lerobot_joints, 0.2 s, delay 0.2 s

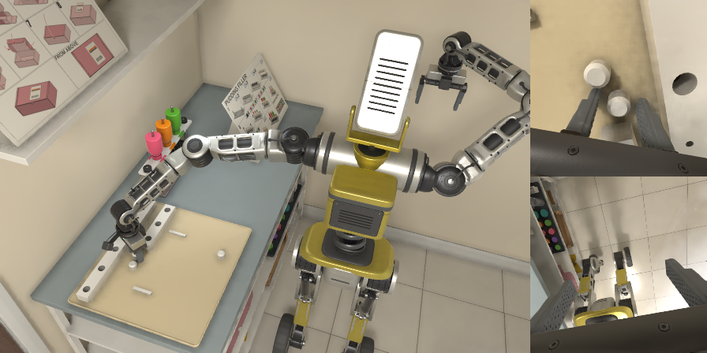R joints 144 40 -112 101 -48 98 -124, 366 -171 415, 0 0 -100, 0 -100 0, 110. L joints 116 103 89 49 -103 -67 1, -246 664 24, 0 0 -100, 51 86 0, 44. Torso joints 424. Base. Camera -964 16 1250, 69 20 -70, 30 -95 2
{"right_j1.pos": 144.3, "right_j2.pos": 39.7, "right_j3.pos": -111.5, "right_j4.pos": 100.9, "right_j5.pos": -47.8, "right_j6.pos": 98.4, "right_j7.pos": -123.7, "right_grip.pos": 100, "left_j1.pos": 116.4, "left_j2.pos": 102.8, "left_j3.pos": 89.5, "left_j4.pos": 48.5, "left_j5.pos": -103.2, "left_j6.pos": -67.2, "left_j7.pos": 1.0, "left_grip.pos": 40, "t1.pos": 423.8, "forward.pos": 0.0, "left.pos": 0.0, "turn_left.pos": 0.0}

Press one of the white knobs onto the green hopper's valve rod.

{"right_j1.pos": 144.3, "right_j2.pos": 39.7, "right_j3.pos": -111.6, "right_j4.pos": 100.9, "right_j5.pos": -47.8, "right_j6.pos": 98.4, "right_j7.pos": -123.7, "right_grip.pos": 100, "left_j1.pos": 116.7, "left_j2.pos": 102.9, "left_j3.pos": 89.5, "left_j4.pos": 48.5, "left_j5.pos": -103.3, "left_j6.pos": -66.9, "left_j7.pos": 1.1, "left_grip.pos": 4, "t1.pos": 423.8, "forward.pos": 0.2, "left.pos": 0.0, "turn_left.pos": 0.0}
